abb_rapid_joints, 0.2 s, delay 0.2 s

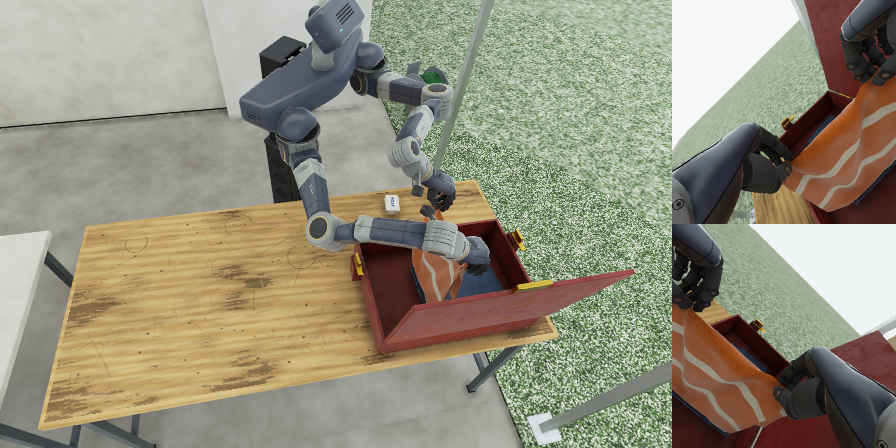R joints 38 86 -51 50 89 -85 -43, 643 -267 359, 6 7 -100, 62 78 9, 0, tips 21 46 121, 20 61 126, 4 56 125, -12 50 122, -28 53 109. L joints -21 102 -88 60 58 -111 102, 510 -120 357, 7 5 -100, -85 -52 -9, 0, tips 16 -48 121, 22 -61 126, 4 -57 124, -12 -53 122, -28 -55 109. Torso joints 613. Base. Camera 624 -936 1262, -29 53 -80, 85 52 3
T_ROB_R: MoveAbsJ [38.4,85.7,-50.9,50.0,89.4,-85.4,-43.2], vmax, fine, tool0;
T_ROB_R: g_MoveTo 0.0;
T_ROB_R: Set_thumb [20.8,45.5,121.2];
T_ROB_R: Set_index [20.0,60.8,126.2];
T_ROB_R: Set_middle [3.9,55.8,124.9];
T_ROB_R: Set_ring [-12.1,50.4,121.7];
T_ROB_R: Set_little [-28.1,52.8,109.1];
T_ROB_L: MoveAbsJ [-21.0,102.4,-88.0,59.6,58.1,-111.0,101.7], vmax, fine, tool0;
T_ROB_L: g_MoveTo 0.0;
T_ROB_L: Set_thumb [15.9,-47.6,121.3];
T_ROB_L: Set_index [22.0,-60.9,126.2];
T_ROB_L: Set_middle [4.0,-57.1,123.8];
T_ROB_L: Set_ring [-12.2,-53.4,121.8];
T_ROB_L: Set_little [-27.9,-55.4,109.0];
Set_torso [613.2];
Set_base [0.0,0.0,0.0];

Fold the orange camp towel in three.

T_ROB_R: MoveAbsJ [40.2,84.7,-50.9,51.9,89.4,-86.2,-43.1], vmax, fine, tool0;
T_ROB_R: g_MoveTo 0.1;
T_ROB_R: Set_thumb [21.4,77.4,101.1];
T_ROB_R: Set_index [19.6,32.4,113.2];
T_ROB_R: Set_middle [4.8,45.0,119.3];
T_ROB_R: Set_ring [-12.1,50.3,121.8];
T_ROB_R: Set_little [-28.0,52.8,109.1];
T_ROB_L: MoveAbsJ [-22.6,102.3,-88.6,59.0,59.1,-111.4,103.4], vmax, fine, tool0;
T_ROB_L: Set_thumb [21.3,-79.6,100.3];
T_ROB_L: Set_index [19.6,-34.7,114.6];
T_ROB_L: Set_middle [4.9,-47.9,119.5];
T_ROB_L: Set_ring [-12.2,-53.8,121.7];
T_ROB_L: Set_little [-27.9,-55.3,109.0];
Set_base [-0.1,0.1,0.0];
